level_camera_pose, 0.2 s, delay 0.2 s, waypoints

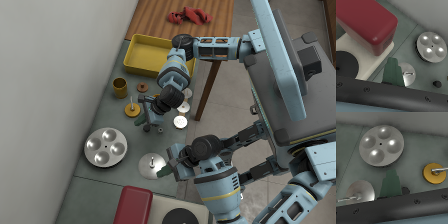R -62 970 489, -62 77 -15, -25 -2 97, 0. L 33 881 253, -62 77 -18, -29 -1 96, 0. Base. Camera 1107, 6 87 49, 100 -6 0
R485742372438577485475498597000 L508720313438577482471499596000 B500500500

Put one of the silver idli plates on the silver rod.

R470746376438577484474499597000 L491725318439577482472500596000
